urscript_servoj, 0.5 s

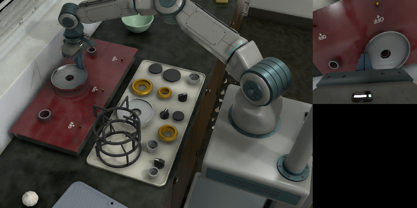R joints -151 -75 -122 55 -59 74 26, 736 -87 104, 0 -1 -100, 16 99 -1, 1. Torso joints 596. Camera 100 828 1067, 22 -64 -74, -94 -34 1
servoj([-2.6276, -1.3093, -2.1316, 0.9662, -1.0243, 1.2941, 0.4595])
rq_move(253)
set_torso([0.596])

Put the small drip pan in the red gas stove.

servoj([-2.6270, -1.3235, -2.1367, 0.9720, -1.0322, 1.2769, 0.4647])
rq_move(255)
